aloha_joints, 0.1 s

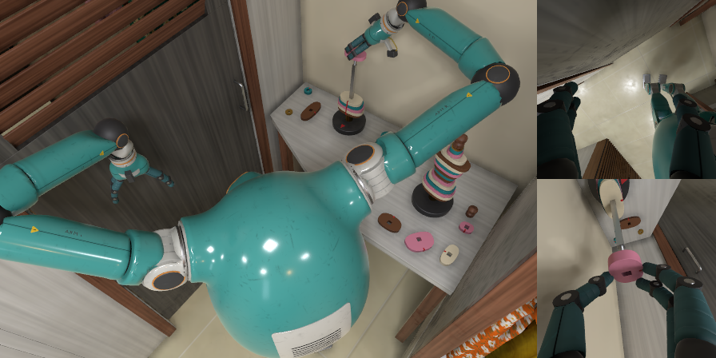R joints 74 109 -60 98 -57 59 79, 475 -449 334, 52 31 -80, -34 93 14, 34, tips 0 -27 146, 12 29 147, -12 20 145. L joints 1 134 24 135 -55 70 -43, 278 282 285, 7 7 -100, -8 -99 -8, 126, tips 0 75 145, 12 -74 147, -12 -74 147. Torso joints 485. Base. Camera -387 74 1113, 55 -11 -82, -34 -93 -10
[0.010, 2.339, 0.416, 2.351, -0.957, 1.217, -0.756, 1.00, 0.000, 0.075, 0.145, 0.012, -0.074, 0.147, -0.012, -0.074, 0.147, 1.285, 1.908, -1.046, 1.712, -0.996, 1.027, 1.380, 0.27, 0.000, -0.027, 0.146, 0.012, 0.029, 0.147, -0.012, 0.020, 0.145, 0.485, 0.000, 0.000, 0.000]

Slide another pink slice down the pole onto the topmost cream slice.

[0.009, 2.339, 0.416, 2.351, -0.957, 1.217, -0.757, 1.00, 0.000, 0.075, 0.145, 0.012, -0.074, 0.147, -0.012, -0.074, 0.147, 1.256, 1.919, -1.064, 1.739, -0.996, 0.971, 1.364, 0.15, 0.000, -0.020, 0.144, 0.012, 0.019, 0.145, -0.012, 0.021, 0.145, 0.485, 0.000, 0.000, 0.000]
